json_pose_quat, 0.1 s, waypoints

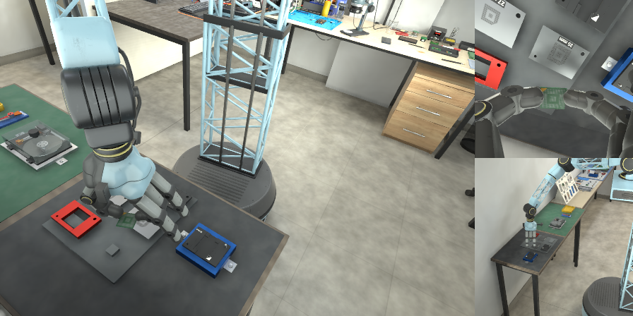R 780 82 79, 0 1 -100, -26 97 1, 24, tips 0 -25 157, 30 105 171, 0 22 159, -30 106 171. Camera 1052 370 572, -73 -21 -65, -36 93 11
{"arm": {"position": [0.780, 0.082, 0.079], "rotation": [0.002, 0.132, -0.991, -0.003], "gripper": 0.024, "thumb": [0.000, -0.025, 0.157], "index": [0.030, 0.105, 0.171], "middle": [0.000, 0.022, 0.159], "ring": [-0.030, 0.106, 0.171]}}

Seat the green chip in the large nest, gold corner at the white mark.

{"arm": {"position": [0.777, 0.098, 0.081], "rotation": [0.002, 0.273, -0.962, -0.003], "gripper": 0.009, "thumb": [0.000, -0.023, 0.157], "middle": [0.000, 0.019, 0.158], "ring": [-0.030, 0.105, 0.171]}}
